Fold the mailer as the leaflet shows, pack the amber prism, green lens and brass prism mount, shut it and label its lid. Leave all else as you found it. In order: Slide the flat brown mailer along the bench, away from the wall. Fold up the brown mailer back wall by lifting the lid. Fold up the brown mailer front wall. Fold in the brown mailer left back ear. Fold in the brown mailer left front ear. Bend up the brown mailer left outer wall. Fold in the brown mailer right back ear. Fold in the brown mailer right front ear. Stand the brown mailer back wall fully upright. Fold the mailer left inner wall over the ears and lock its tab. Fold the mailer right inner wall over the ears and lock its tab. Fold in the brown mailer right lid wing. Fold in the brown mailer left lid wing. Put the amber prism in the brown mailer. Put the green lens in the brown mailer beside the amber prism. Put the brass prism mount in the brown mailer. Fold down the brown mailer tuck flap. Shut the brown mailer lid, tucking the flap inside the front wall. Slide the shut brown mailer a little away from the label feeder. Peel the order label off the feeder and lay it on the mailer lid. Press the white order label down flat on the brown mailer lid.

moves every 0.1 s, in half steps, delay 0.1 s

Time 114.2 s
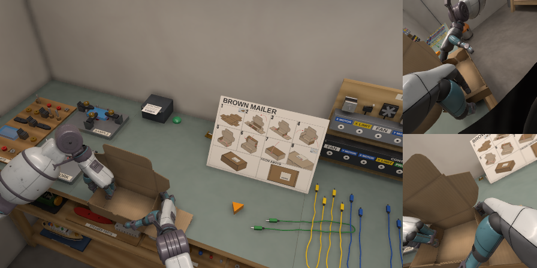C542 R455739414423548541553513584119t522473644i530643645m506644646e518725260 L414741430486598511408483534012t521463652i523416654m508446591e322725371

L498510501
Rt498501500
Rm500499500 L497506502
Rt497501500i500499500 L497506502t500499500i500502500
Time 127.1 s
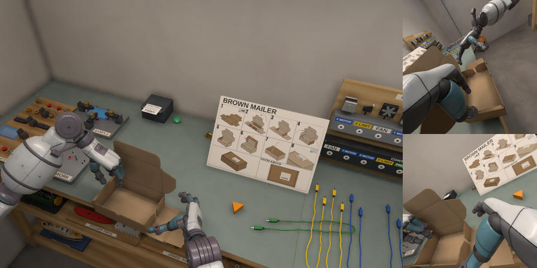C542 R477727402423548542553513584119t521473644i530643645m505644646e533707246 L429730432499600498402499522023t521473653i522412655m508446594e331721375

L500582500e497532471
L496572500
L498546501
L500522500t500501500
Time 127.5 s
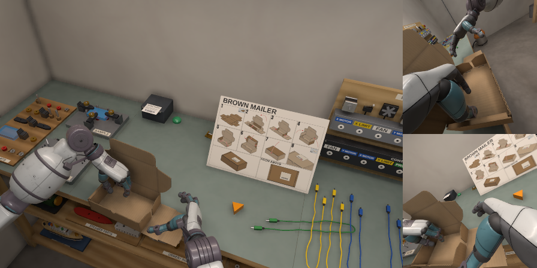C542 R477726403423548542553512584119t521473644i530643645m505644646e533707246 L429744432498600498402499521023t521472653i522412655m508446593e330727370

hold
L499500498
hold
hold
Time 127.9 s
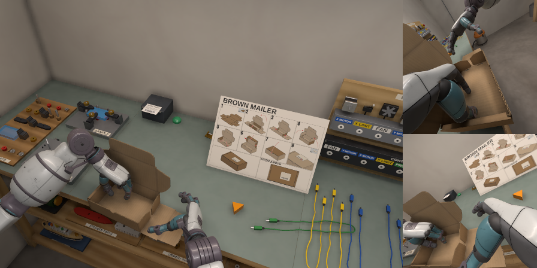C542 R477726402423548542553512584119t521473644i530643645m505644646e533707246 L429744432499600499402499522023t521473653i522412655m508446593e330727370

hold
L500498500
hold
hold
hold
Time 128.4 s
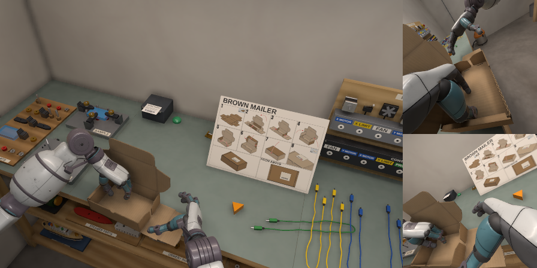C542 R477726402423548542553512584119t521473644i530643645m505644646e533707246 L429744432499600499402499522024t521473653i522412655m508446593e330727370

hold
L501506502
L500512500
L500516500
L498516501i500499500
L498520501
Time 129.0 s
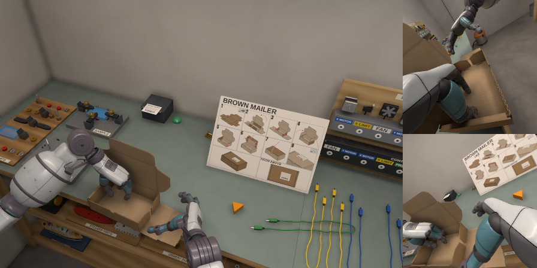C542 R477726402423548542553512584119t521473644i530643645m505644646e533707246 L429745432499600499402500522023t521473653i522412655m508446593e330727370

L498524501
hold
Li499498500
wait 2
Li499498501
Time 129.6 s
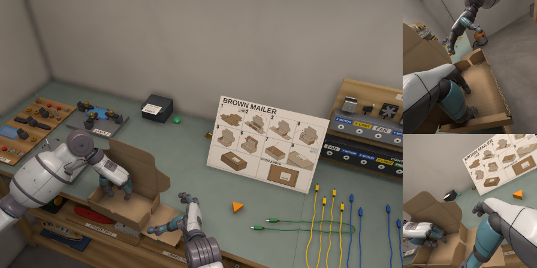C542 R477726402423548542553512584119t521473644i530643645m505644646e533707246 L429745432500600499402500522023t521473653i522412654m508446593e330727370

Rt500501501i498499501m500491502 Li499497501
Rt501505504i496494504m500457499
Rt502511507i493490506m501424475
Rt502513507i493488506m503426451 Lt501499501
Rt500509505m504458456
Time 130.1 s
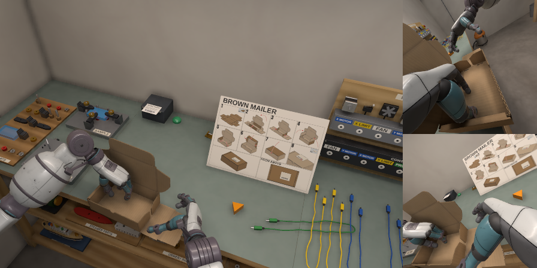C542 R477726402423548542553512584109t522480649i525636650m505581634e533707246 L429745432500600499402500522023t521473653i522412654m508446593e330727370

Rm502486471 Li499496501
L498524501499498503500
Rm500498494
Lt501501500
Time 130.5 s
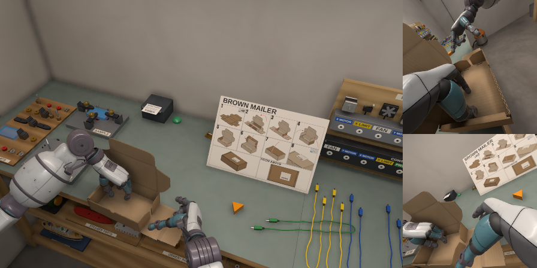C542 R477726402423548542553512584086t522486652i521630653m508555595e533707246 L429745432499600499402500521022t521472654i522412655m508446593e330727370

L500528500
R501502502501498497500
R500502500501496495500e499502498
R499502498503492494500 Lt502501500
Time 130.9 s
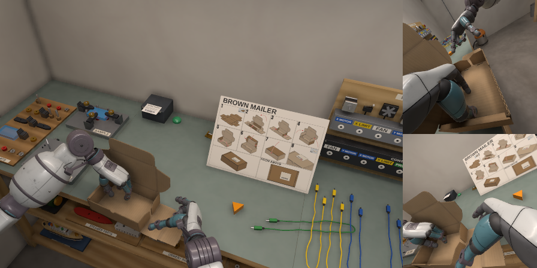C542 R477726402423549541553511584085t522486652i521630653m508554593e533707246 L429745432500600499402500521023t521472653i522412655m508446593e330727370

R498504497504490491500e498504497 Li499496501
R498502497506490487500e495508496
R497502495507486484500e495508496 L498528501t502501500
R499500494509484483500e498504497 Li499495501
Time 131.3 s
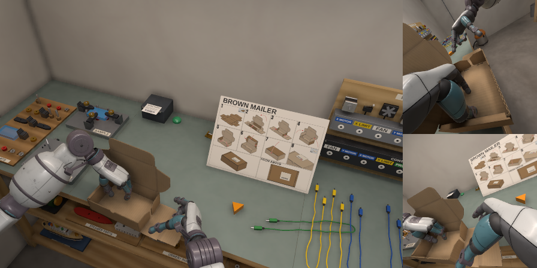C542 R476726400425553538547504588085t522486652i521629653m508554593e532708245 L429745432500600499402500521023t521473653i522412655m508446593e330727369

R498502492510482481500e497504495
R496502489511482480500e496506493
R497498490513480479500e496506493
R498500488513478479500e496506493 Li499494501
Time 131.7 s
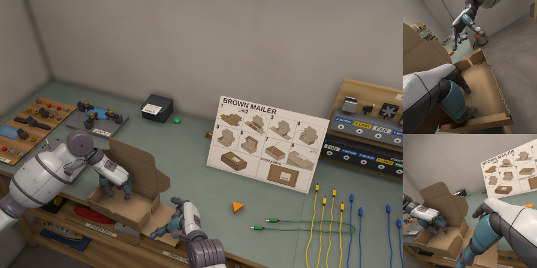C542 R475726397428561533535490593085t522486652i521629653m508554593e532709244 L429745432500600499402500521023t521473653i522412655m508446593e330727369

R499498489517478477500e496506493 Lt503501501
R500498488518478476500e498506492
R500498488518476476500e496508493
R501496490520476475500e496506493 Li499494501
